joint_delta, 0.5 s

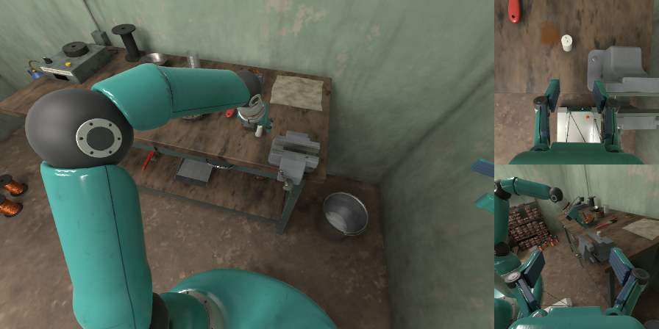R joints 44 12 97 61 101 67, 420 -321 307, 35 93 -7, 91 -36 -19, 96. L joints -18 29 94 -37 40 38, 602 109 158, 48 -5 -88, -1 -100 6, 52. Torso joints 532. Camera 131 19 618, 56 15 -81, 26 -97 0

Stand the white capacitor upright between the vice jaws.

R500500499500501500500 L550708140602673324500
